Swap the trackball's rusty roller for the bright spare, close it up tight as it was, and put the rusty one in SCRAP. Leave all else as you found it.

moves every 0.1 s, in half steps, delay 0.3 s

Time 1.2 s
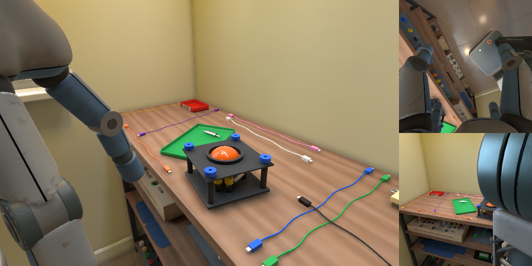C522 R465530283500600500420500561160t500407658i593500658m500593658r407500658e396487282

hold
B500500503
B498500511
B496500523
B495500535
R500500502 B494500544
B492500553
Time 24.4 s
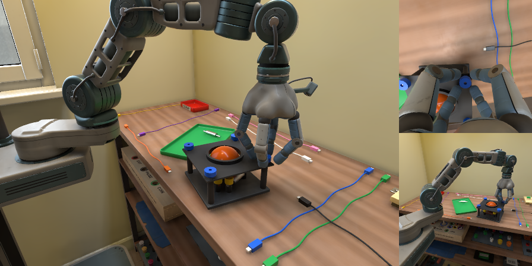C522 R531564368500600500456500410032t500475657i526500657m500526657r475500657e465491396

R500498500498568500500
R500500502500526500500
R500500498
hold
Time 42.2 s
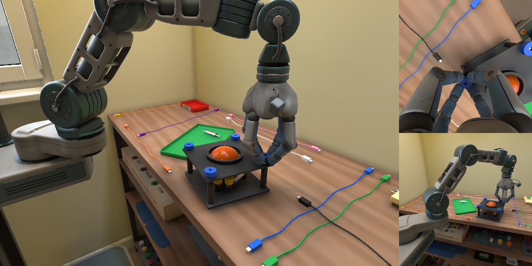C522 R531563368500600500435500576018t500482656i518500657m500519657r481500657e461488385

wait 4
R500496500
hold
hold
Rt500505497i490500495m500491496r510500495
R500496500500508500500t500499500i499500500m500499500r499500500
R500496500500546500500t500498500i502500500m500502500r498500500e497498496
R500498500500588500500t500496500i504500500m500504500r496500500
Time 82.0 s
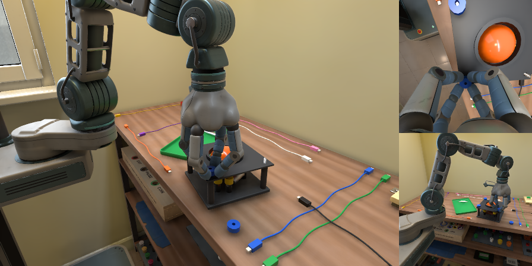C522 R500563356500600500592500461018t500482656i518500657m500519657r481500657e442476394

R500498500500386500500
R500500500500386500500
R500498500500386500500
R500498500500384500500
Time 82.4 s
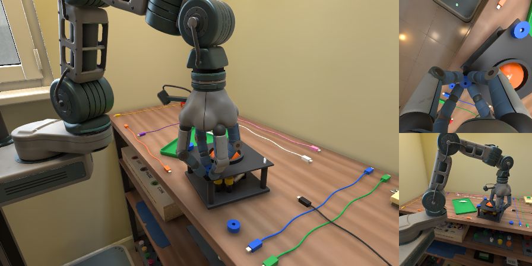C522 R500563356500600500591500542018t500482656i518500657m500519657r481500657e441475391

R500500500500384500500
R500500502500386500500
R500498500500386500500
R500498500500386500500
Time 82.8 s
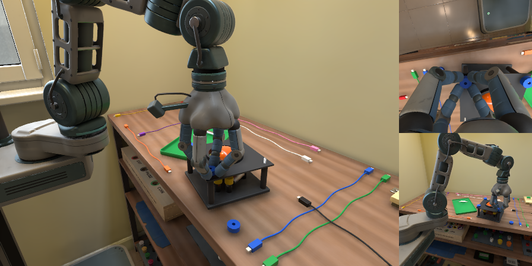C522 R500563356500600500529500596018t500482656i518500657m500519657r481500657e439475388

R500498500500394498500
R500500500500432498500
R500500500500474500500
hold
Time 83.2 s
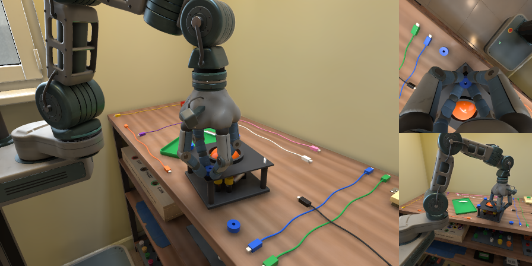C522 R500563356500600500449500586018t500482656i518500657m500519657r481500657e438475385

hold
Rt500507497i487500493m500487494r512500494
R500498502500508500500t500502499i496500498m500496498r504500498
R500498502500548500500t500499500i501500500m500501500r499500500
R500500500500590500500t500497500i503500500m500503500r497500500
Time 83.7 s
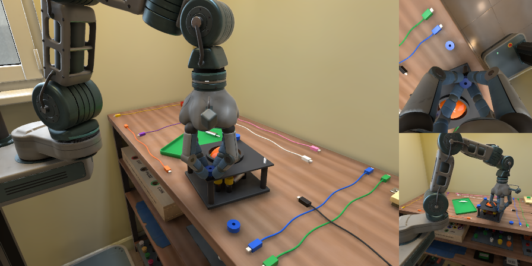C522 R500563356500600500433500574018t500482656i518500657m500519657r481500657e437475383

R500500500500610500500t500496500i504500500m500504500r496500500
R500500500500614500500
R500500500500614500500t500499500
R500500500500614500500t500499500i502500500m500502500r498500500
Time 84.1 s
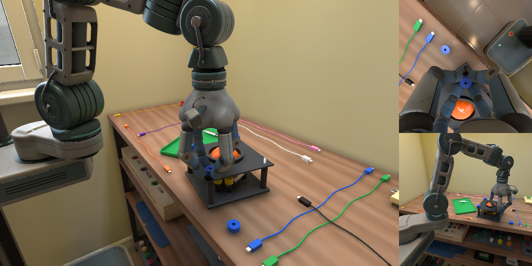C522 R500563356500600500460500592022t500480656i521500657m500521657r480500657e438475385

R500500500500614500500t500498500i502500500
R500500500500614500500t500498501
R500500500500614500500
R500498500500614500500
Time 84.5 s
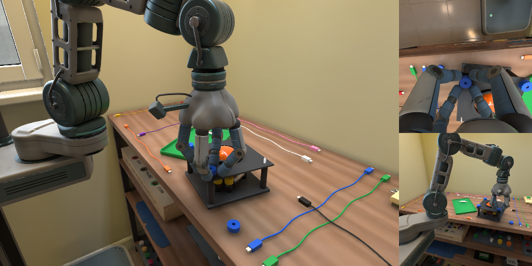C522 R500563356500600500541500591028t500477656i524500657m500524657r476500657e439475388

R500498500500614500500m500501500r499500500
R500500500500614500500
R500502502500614502500
R500500502500614500500
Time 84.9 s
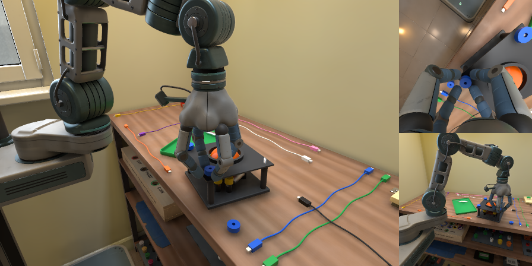C522 R500563356500600500595500531031t500475657i525500657m500525657r475500657e441475391

R500500500500614500500
R498500498500614500500
R500500498500616500500
R502500500500616500500
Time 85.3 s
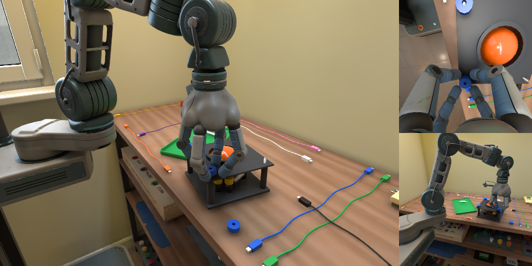C522 R500563356500600500587500450032t500475657i525500657m500526657r475500657e442476394

R500500502500614500500
R500498500500614500500
R500498500500614500500
R500500500500614500500
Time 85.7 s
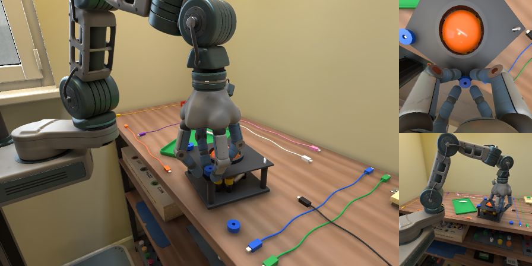C522 R500563356500600500520500402032t500475657i525500657m500526657r475500657e444477396

R500500500498614500500
R498500500498614500500
R498500502500614500500
R500500500500606500500
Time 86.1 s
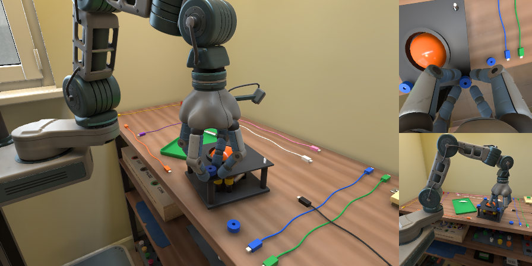C522 R500563356500600500441500419032t500475657i525500657m500526657r475500657e445477397

R500500500500568500500
R500500500500526500500
hold
hold
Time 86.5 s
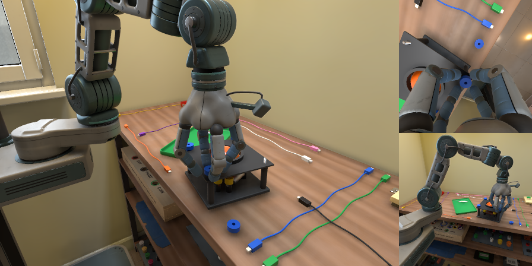C522 R500563356500600500401500487032t500475657i525500657m500526657r475500657e445478399

Rt500505500i495500500m500496500r504500500
hold
R500500500500498500500t500505500i495500500m500496500
R500500500500490500500t500505500i495500500m500496500r504500500
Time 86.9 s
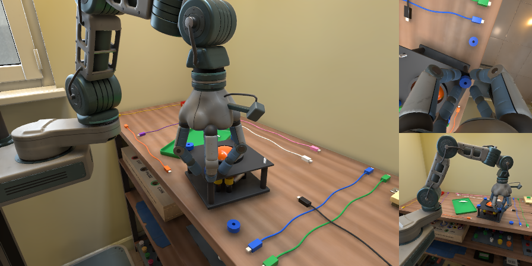C522 R500563356500600500400500499032t500475657i525500657m500526657r475500657e445478399

R500500500500452500500t500500499i499500500m500496501
R500500500500412500500t500499499m500501500r501500500
R500500500500390500500t500506497i492500496m500494496r505500497
R500500500500386500500t500511496i485500493m500487493r512500494
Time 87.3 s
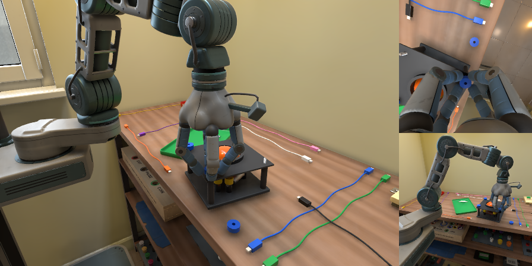C522 R500563356500600500400500492022t500480658i520500658m500521658r479500657e445478399

R500500500500386500500t500513494i481500490m500482491r517500491
R500498500500386500500i483500491m500484492
R500498500500386500500
R500498500502386500500t500511495
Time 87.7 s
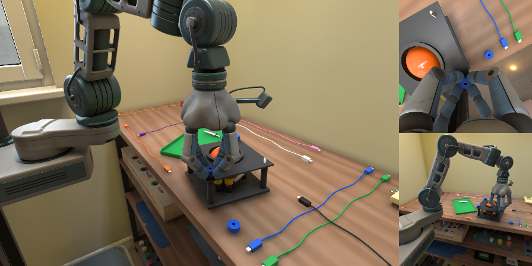C522 R500563356500600500435500424018t500482657i518500657m500519656r480500656e445478398

R500498500502384500500
R500498500500384500500
R500498500500386500500
R500498500500386500500
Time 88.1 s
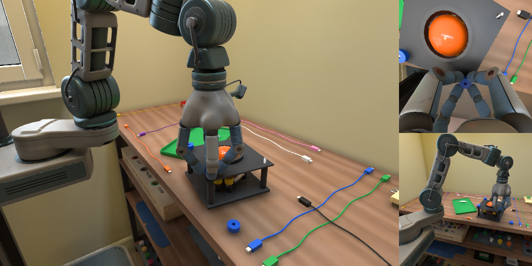C522 R500563356500600500513500401018t500482656i518500657m500519656r481500656e444477396

R500498498500386500500
R500498498500386500500
R500498500500386500500
R502498500500386500500
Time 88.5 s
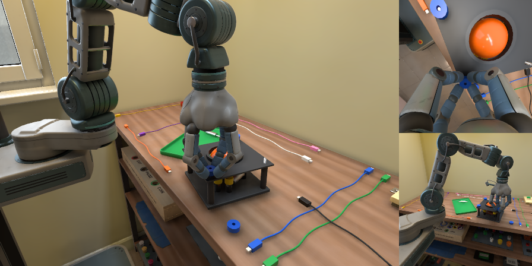C522 R500563356500600500582500443018t500482657i518500657m500519656r481500656e443476394

R502498500500386500500
R502498500500386500500
R502498500500386500500
R502498500500384500500
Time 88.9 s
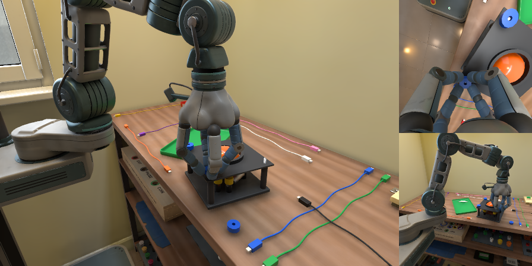C522 R500563356500600500597500523018t500482657i518500657m500519656r481500656e442475392

R502498500500384500500
R502498500500386500500
R502498500502386498500
R502498502502386498500
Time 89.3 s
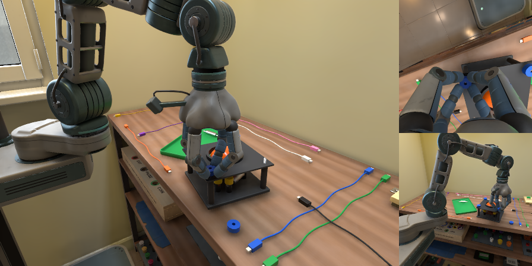C522 R500563356499600500548500588018t500482657i518500657m500519656r481500656e440475389

R500500502500386500500
R500500502500392500500
R500498502500432500500t500512494m499485493
R500494500500474500500
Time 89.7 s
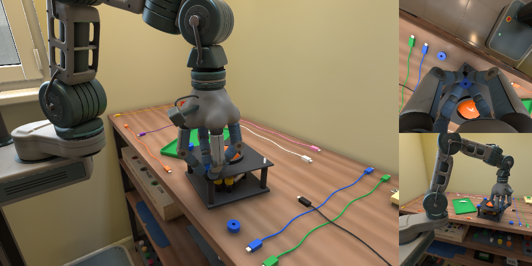C522 R500563356500600500468500595018t500482657i518500657m500519656r481500656e438475386

hold
R500498500t500510495i486501493m499488494r513501494
Rt500508497i489501495m499490496r510501496
Ri489501495m499490496
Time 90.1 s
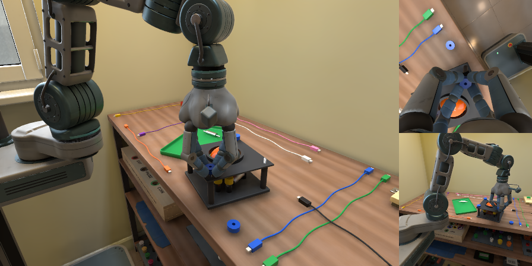C522 R500562356500600500432500574018t500482656i518500657m500519656r481500656e437475384

R500498500t500509496i489501495m499490496
R500488502i489501495m499490495r511501495
R499476506500504500500i489501495m499490495r511501495
R501470526500524500500i489501495m499490495r511501495
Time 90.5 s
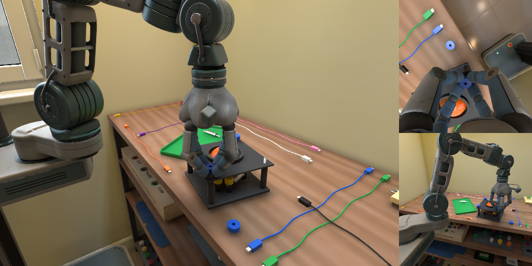C522 R500562356500600500433500574018t500482657i518500657m500519657r481500657e437475384

R501472549500546500500i489501495m499490495r511501495
R501480569500562500500i488501494m499489495r512501494
R501488579500572500500t500510495i486501493m499487494r513501493
R501496581500578500500t500512494i484501492m499485493r515501492
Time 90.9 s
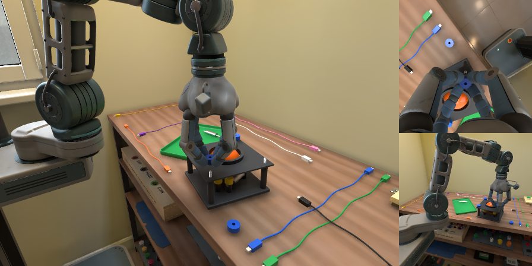C522 R500557359500600500442500581018t500482657i518500657m500519657r481500657e436474386

R501502581500578502500i483501491m499485492r516501492
R501506583500578502500i483501491m499485492r515501492
R501508583500578500500i484501491m498485492r515501492
R501510583500576500500i484501492m498485493r515501492
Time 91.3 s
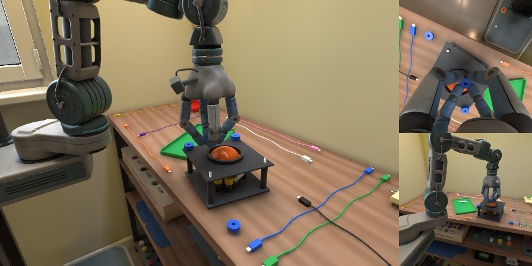C522 R500555376500600500491500600018t500482657i518500657m500519657r481500656e433472396

R499514582502576500500i484501492m498485493r515501492
R501516581502576500500i484501492m498485493r515501492
R501518581500578500500i484501492m498485493r515501492
R501522581500578500500i484501491m498485492r515501492
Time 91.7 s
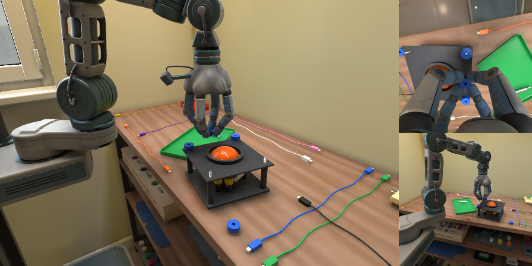C522 R500557394500600500545500589018t500482657i518500657m500519657r481500656e433472406

R499528582500578500500i484501491m498485492r515501492
R501532581502576500500i484502491m498485492r515502492
R501540581500576500500i484502492m498485493r515502492
R502550575500572500500i484502492m498485493r515502492
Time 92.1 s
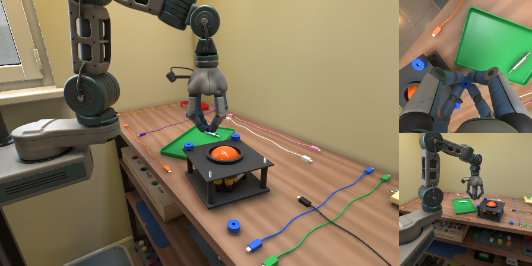C522 R501562411500600500586500551018t500482657i518500657m500519657r481500656e433472416

R500558567500564500500i484502492m498485493r515502492
R500558543502542500500i484502491m498485492r515502492
R500552522502522500500i484502491m498485492r515502492
R499540506i484502491m498485492r515502492
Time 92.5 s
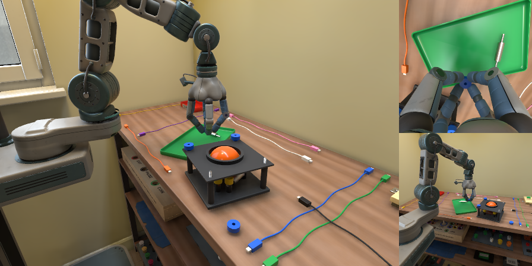C522 R501571427500600499600500500018t500482657i518500657m500519657r481500656e436473425

R500528502500502498500t500512494i484502492m498485493r515502492
Rt500511494i487502493m498488494r513502493
R500504500500500500500t500509496i490502495m498490496r510502495
R500500500i490502495m498490495r511502495
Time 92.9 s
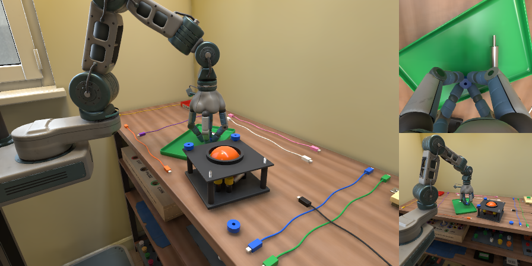C522 R501581432500600500599500485018t500482657i518500657m500519657r481500656e442475429

Ri490502495m498490495r511502495
Rt500507497i492501497m499492497r508501497
Rt500502499i497500499m499497499r503500499
Rt500499500i501500500m500501500r499500500
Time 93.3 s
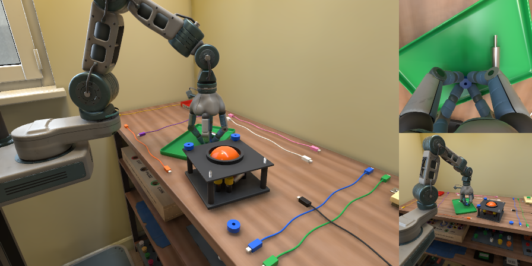C522 R501582432500600500599500484018t500482657i518500657m500519657r481500656e442475429

Rt500497500i503500500m500503500r497500500
Rt500495500i505500500m500505500r495500500
Rt500490500i510500500m500510500r490500500
Ri508500500m500507500r493500500
hold
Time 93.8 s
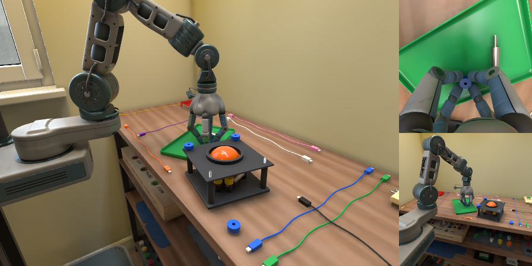C522 R501582432500600500599500485023t500480657i520500657m500522657r478500657e442475429

R500498500
R500488500
R500474498500502500500
R503456493500512500500
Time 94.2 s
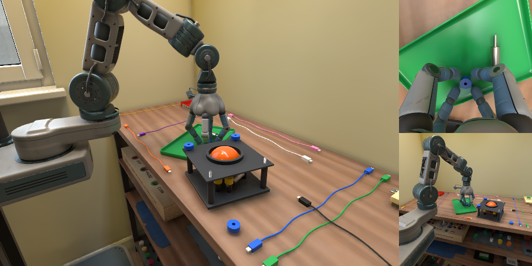C522 R501582432500600500599500485040t500471657i529500657m500529657r471500657e442475429

R506442489500526500500
R512444479500546500500
R515454473500564500500
R518464468500574500500
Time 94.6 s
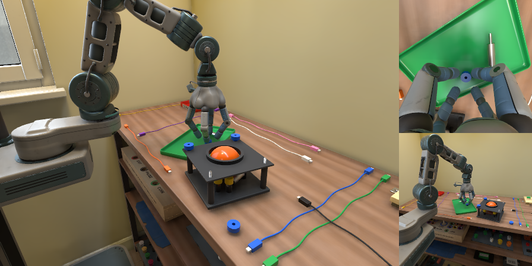C522 R501576431500600500598500479040t500470657i529500657m500529657r471500657e440474429

R518470466500576500500
R516476466500574500500
R516478468500574502500
R518480468500574500500
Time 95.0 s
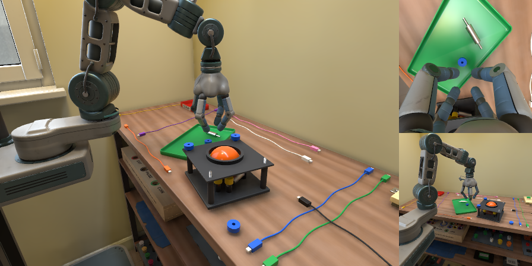C522 R505566425500600500577500437040t500470657i529500657m500529657r471500657e437474428

R518484468500576500500
R516484468500576500500
R518486468500574500500
R518488468498574500500
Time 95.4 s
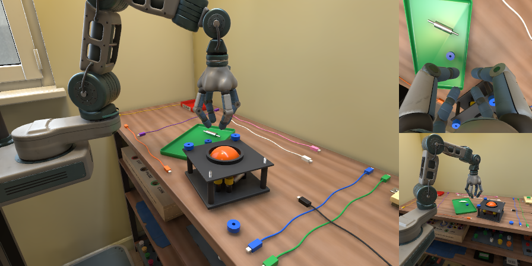C522 R508561418500600500533500406040t500470657i529500657m500529657r471500657e440474426

R516488468498574500500
R516488468500574500500
R516490468500574500500
R518494468500574500500
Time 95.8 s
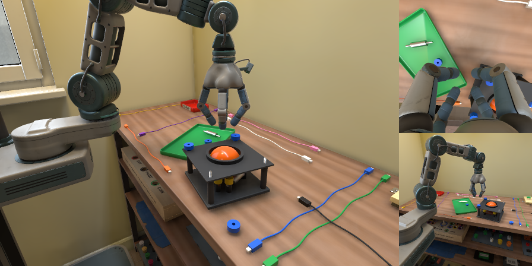C522 R512559411500600500478500402040t500470657i529500657m500529657r471500657e443476424

R518496468500574500500
R516496468500574500500
R516500468498570498500
R512506477498552498500
